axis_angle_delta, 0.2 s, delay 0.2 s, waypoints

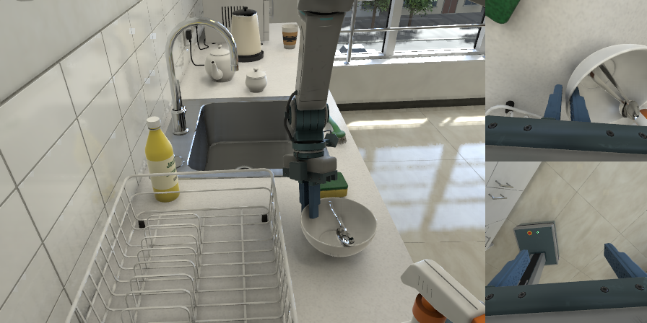R 451 -378 1277, 0 0 -100, 0 -100 0, 110. L 389 489 960, -29 26 -92, -95 2 31, 11. Camera 43 1000 1487, 61 -57 -55, -70 -71 -4

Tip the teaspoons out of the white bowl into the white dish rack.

right position: -0.1 0.0 0.0; rotation: 0.54 -0.84 -0.05 0.1
left position: 0.0 -0.1 1.5; rotation: -0.28 -0.41 0.87 0.5; gripper: 0.0
